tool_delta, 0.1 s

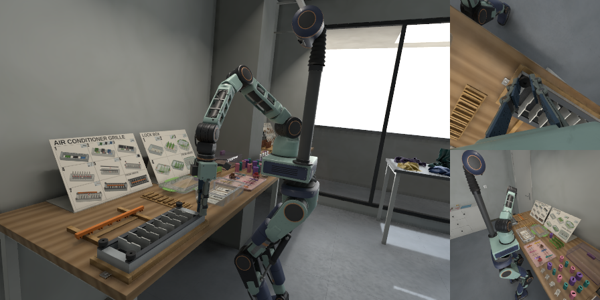R -55 379 874, -1 100 0, 37 0 -93, 24. Base. Camera 1211, 1 17 98, 100 -8 0

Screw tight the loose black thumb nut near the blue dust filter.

R501501500500500515476 B500500500
